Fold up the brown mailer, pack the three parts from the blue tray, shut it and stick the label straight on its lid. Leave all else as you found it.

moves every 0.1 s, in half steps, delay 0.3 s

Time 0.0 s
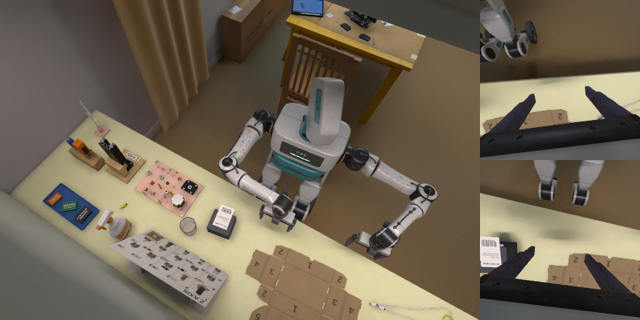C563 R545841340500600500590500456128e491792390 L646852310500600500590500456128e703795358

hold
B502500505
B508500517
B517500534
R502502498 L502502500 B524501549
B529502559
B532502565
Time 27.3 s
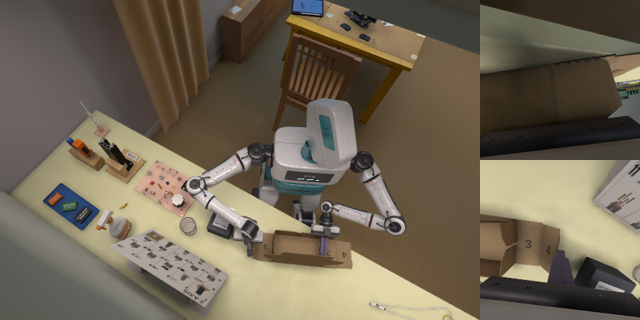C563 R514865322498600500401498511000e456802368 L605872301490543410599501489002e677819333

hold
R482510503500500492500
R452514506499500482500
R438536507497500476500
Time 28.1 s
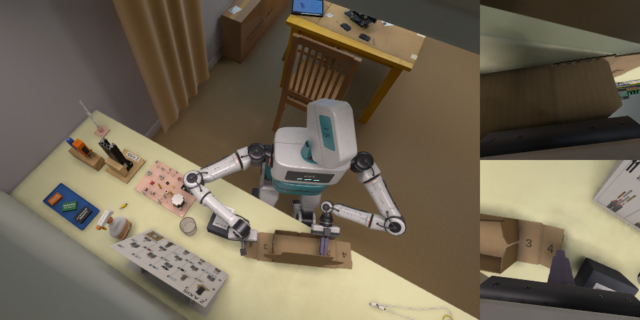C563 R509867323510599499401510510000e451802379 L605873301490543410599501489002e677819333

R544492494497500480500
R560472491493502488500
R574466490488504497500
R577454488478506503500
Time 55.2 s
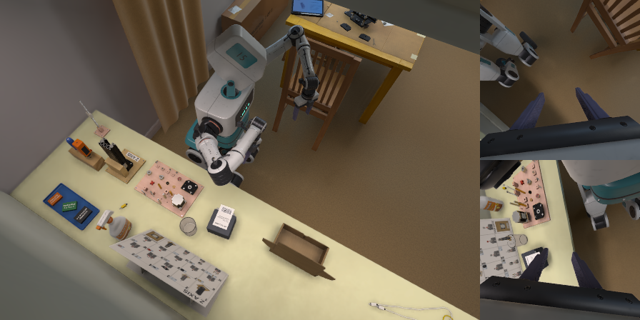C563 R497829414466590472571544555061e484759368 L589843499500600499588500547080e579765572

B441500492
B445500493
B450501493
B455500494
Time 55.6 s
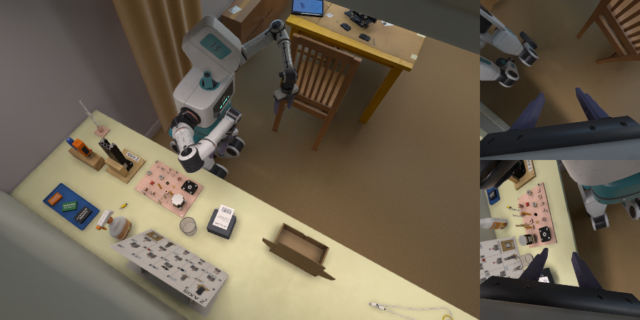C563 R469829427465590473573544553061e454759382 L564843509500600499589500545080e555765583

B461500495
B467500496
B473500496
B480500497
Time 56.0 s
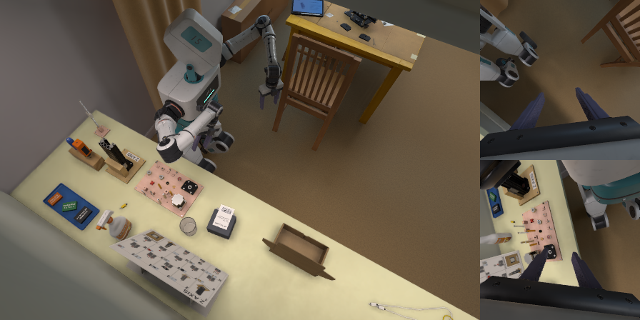C563 R449829437465590474574544551061e432759392 L545843518500600499590500543080e537765591

B487500498
hold
B499500496
B501500488
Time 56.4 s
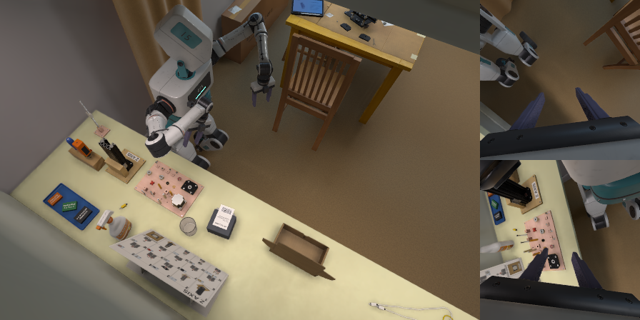C563 R438829442465590474574544550061e420759399 L535842522501600499591500542080e527765596

B501500477
B501500466
L500500498 B501500457
B501500449
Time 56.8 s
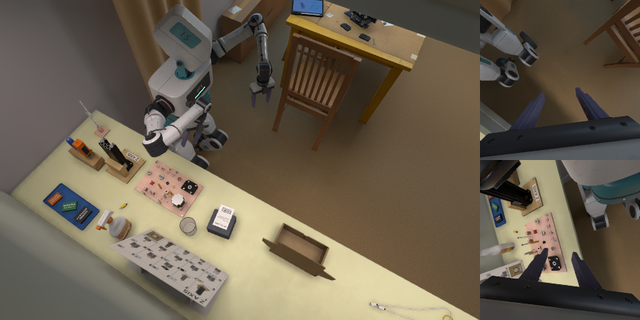C563 R436829442464590475576544549061e416759399 L535843519500600499592500540080e527765595

L500500498 B501500441
R498500500 B501500434
B502500429
B502500425
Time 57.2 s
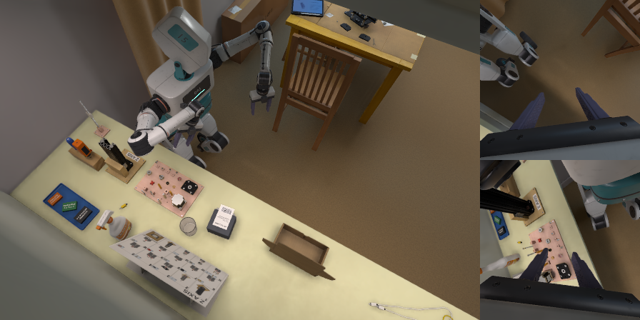C563 R425829440461590480582544537061e401759400 L534843502500600499596500527080e536765580

B502500423
B502500422
B502500422
B502500424
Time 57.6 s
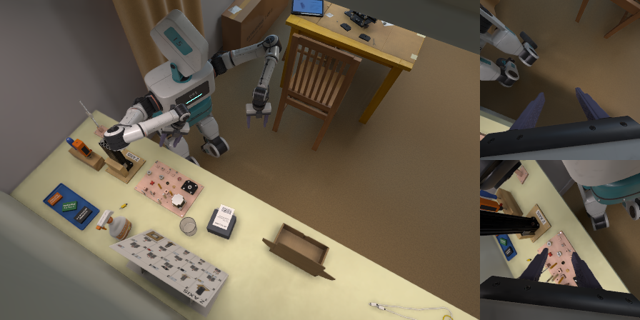C563 R407829440457590489588544518061e376759407 L527843477500600499600500505080e546765553

B502500427
B502500431
B502500437
B502500445
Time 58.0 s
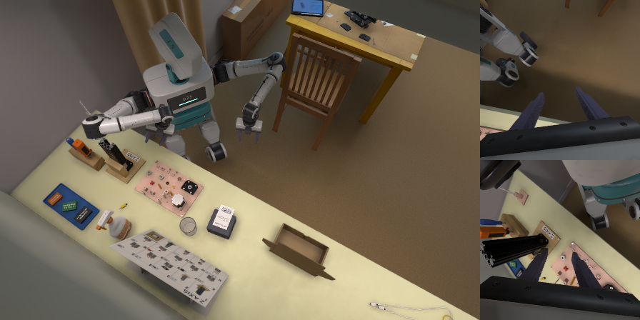C563 R388829445456590500590544497061e350759420 L513843452500600499598500481080e550765521

B501499453
B501499461
R500500500 B501500471
B501501481
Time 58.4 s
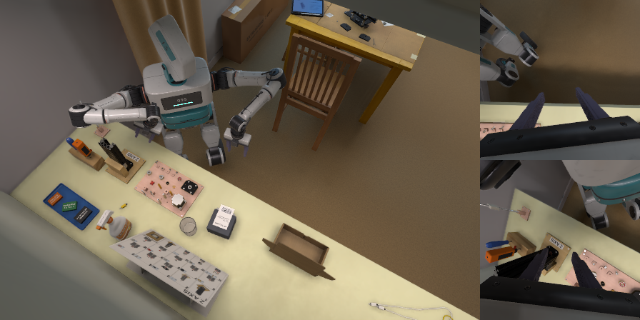C563 R375829452457590508588544481061e332759435 L499843436500600499593500463080e548764495

L502500502500500500500 B500500491
R502500500 L502500502
hold
hold
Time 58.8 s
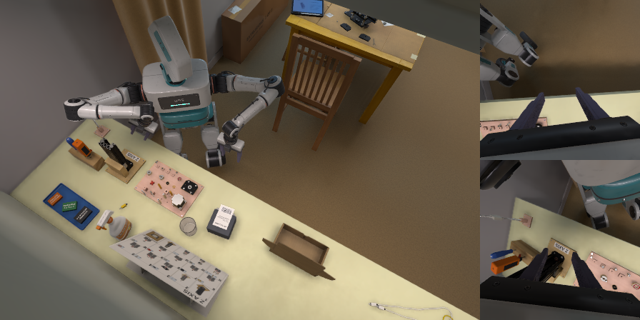C563 R370829455458590511586544474061e324759443 L492843429500600499590500456080e545764483

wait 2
R500498500 L500498500
R500490500e500490500 L500490500e500490500
R500476500e500474500 L500476500e500474500
R500462500e500462500 L500462500e500462500
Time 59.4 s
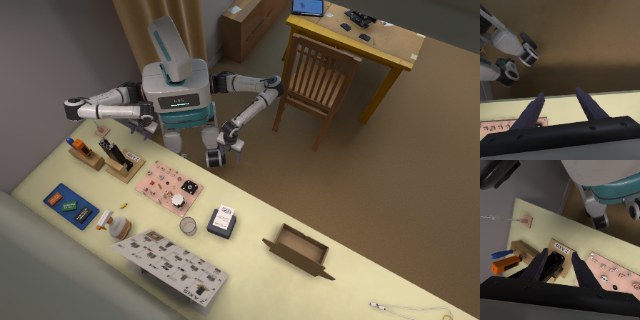C563 R370829455458590511586544474061e324759444 L492843430500600499590500456080e545765483

R500452500e500458502 L500452500e500458500
R500450500e498456502 L500450500e500458502
R500452500e500458502 L500452500e500456502
R500458500e500460500 L500458500e500458500
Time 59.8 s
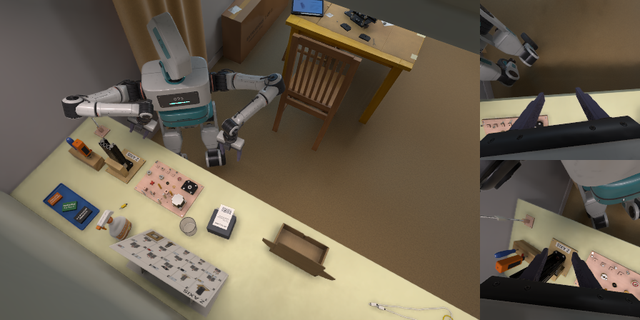C563 R370824455458590511586544474061e324753444 L492837430500600499590500456080e545760483

R500462500e500460500 L500462500e500460498
R500462500e500460500 L500462500e500460498
R500462500e500460500 L500462500e500460500
R500462500e500460500 L500462500e500460500
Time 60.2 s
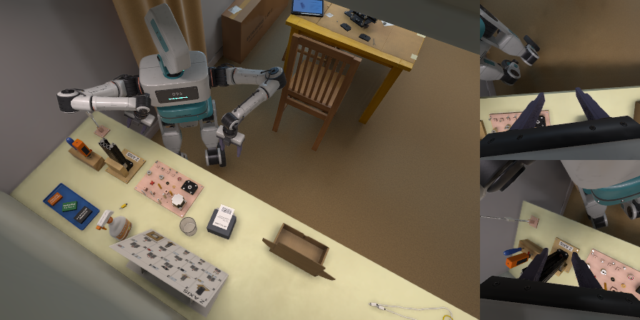C563 R370813455458590511586544474061e324744444 L492827430500600499590500456080e545750483

R500460500e500460500 L500460500e500460500
R500462500e500462500 L500460500e500462498
R500464500e500462498 L500464500e500462498
R500474500e502464496 L500474500e500464496
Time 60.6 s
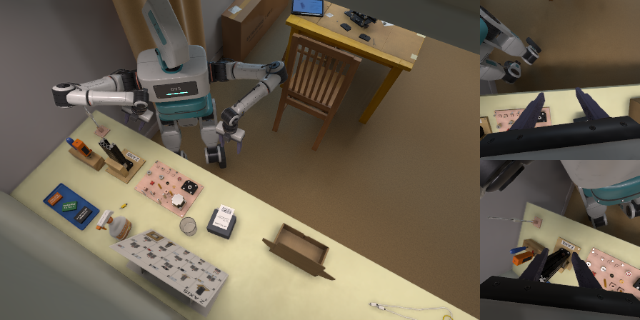C563 R370804455458590511586544474061e324735444 L492818430500600499590500456080e545741483

R500486500e500478496 L500488500e500478498
L500498500
R500500500
hold
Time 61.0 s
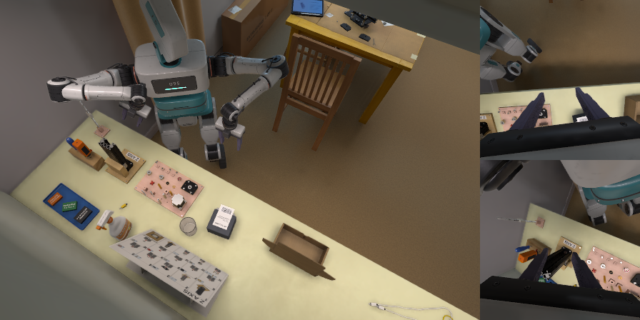C563 R370797455458590511586544473061e324727444 L492810430500600499590500456080e545733483

hold
R477498487492514500500e473500521
R453498474482530501500e444498547
R428498462474546499500e421514566
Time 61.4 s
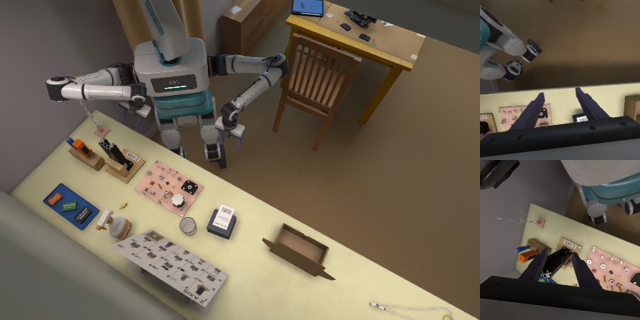C563 R370796455458590511586544474061e324726443 L492810430500600499590500456080e545732483

R409498451468558500500e410540573
R395498441464568500500e408564579
R389498436462574500500e416576580
R387502434460578500500e436572575
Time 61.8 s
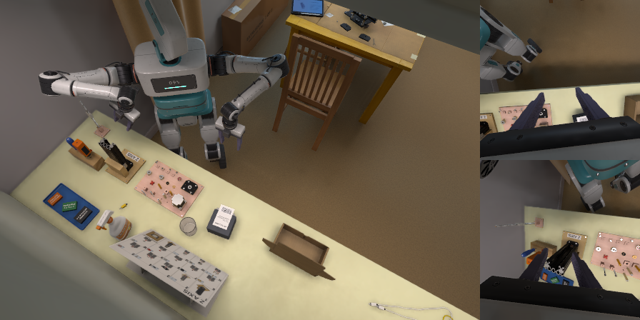C563 R358796449461592509575537446061e313727452 L492810430500600499590500456080e545732483

R388508430462578500500e453560566
R392514423464578498500e467558552
R394518421464580496500
R394524419464580496500
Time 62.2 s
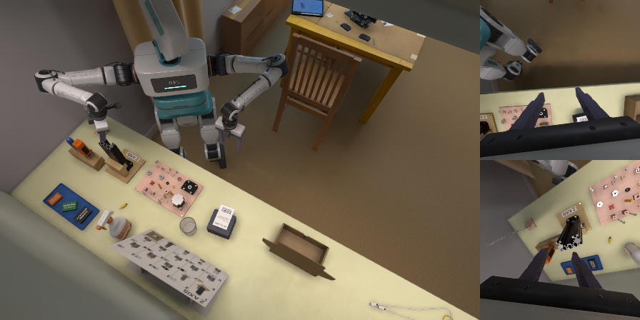C563 R334797434467594504532515406061e295743469 L492810430500600499590500456080e545732483

R398530419466580494500
R404542423468580492500
R410554428468582492500
R417568434469582490500
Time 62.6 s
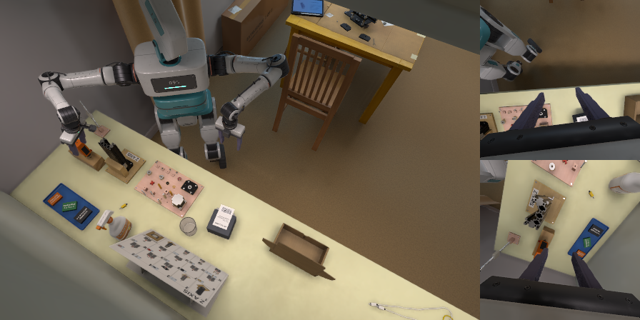C563 R311802417473596498472490404061e289755478 L492810430500600499590500456080e545732483

R423580438471580487500
R427592442471582487500
R431598443473582485503
R433602445475582483500e506508470
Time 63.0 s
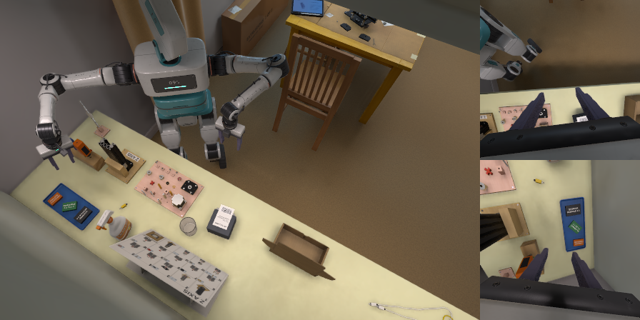C563 R293815402479597492421479442061e288759479 L492810430500600499590500456080e545732483

R435600447475580483500
R444592453477572483500
R452576456481562485500
R462558466485548489500
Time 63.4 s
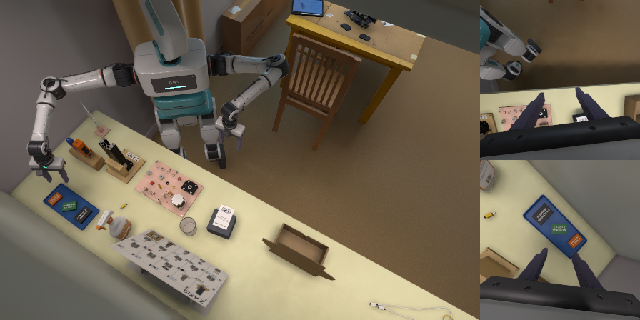C563 R278837390485598487401485504064e290759474 L492810430500600499590500456080e545732483

R475540473490534493500
R489520485494518496500
R498506494
hold
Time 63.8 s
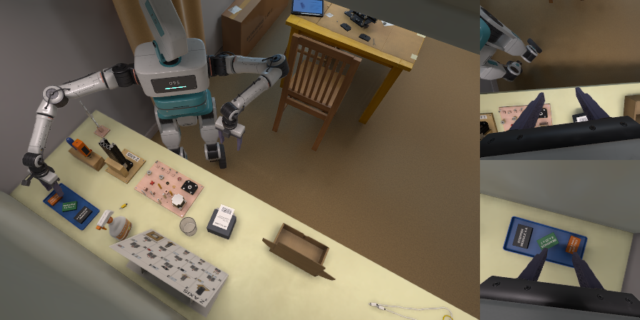C563 R268852382488598482411498545064e294761464 L492810430500600499590500456080e545732483

hold
R500500498500500500491
hold
hold
hold
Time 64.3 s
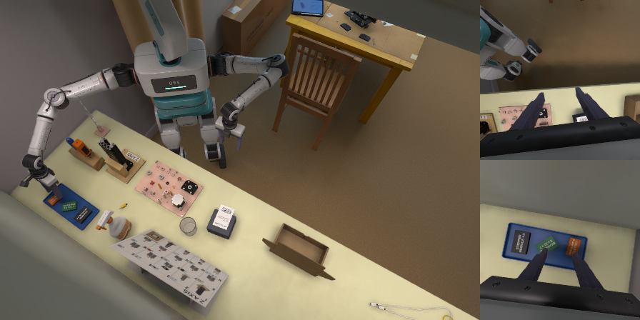C563 R267853381488597481413500550064e295762462 L492810430500600499590500456080e545732483

hold
hold
R490510503498502500500
R472526503496508502500
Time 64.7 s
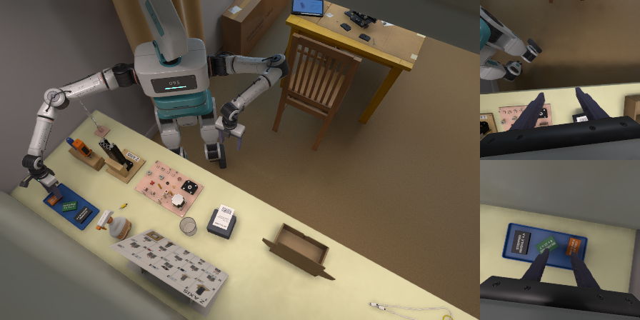C563 R267853381488597481413500550055e295763462 L492810430500600499590500456080e545732483

R452544504492514506500
R438562505488516509500
R444572507488514507500
R468574504492508504500
